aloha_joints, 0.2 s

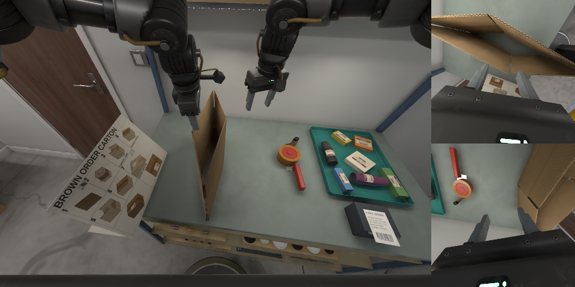R joints 120 15 -114 86 -72 25 142, 591 -144 1246, 10 3 -99, -31 95 0, 60. L joints 121 10 -111 99 -65 19 89, 539 61 1231, 14 -8 -99, -99 1 -15, 61. Torso joints 891. Base. Head 0 49. Camera 128 0 1583, 65 0 -76, 0 -100 0
[2.110, 0.182, -1.942, 1.727, -1.128, 0.339, 1.553, 0.55, 2.096, 0.263, -1.994, 1.500, -1.263, 0.445, 2.482, 0.55, 0.891, 0.000, 0.000, 0.000, -0.001, 0.861]

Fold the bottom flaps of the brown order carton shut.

[2.122, 0.175, -1.962, 1.741, -1.111, 0.396, 1.281, 0.55, 2.074, 0.189, -1.993, 1.410, -1.264, 0.452, 2.487, 0.55, 0.891, 0.000, 0.000, 0.000, -0.002, 0.860]
